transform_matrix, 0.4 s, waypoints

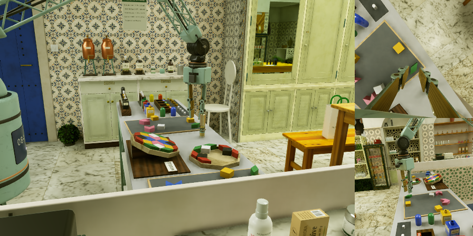R 884 296 830, 0 0 -100, 71 -70 0, 38. Camera 449 -1046 1204, 23 93 -27, 97 -24 1
matrix: 0.700 0.714 -0.005 0.884 0.714 -0.700 -0.004 0.296 -0.006 -0.001 -1.000 0.830; gripper: 0.038

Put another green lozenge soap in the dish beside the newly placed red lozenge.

matrix: 0.699 0.716 0.002 0.884 0.716 -0.699 0.002 0.295 0.003 0.000 -1.000 0.794
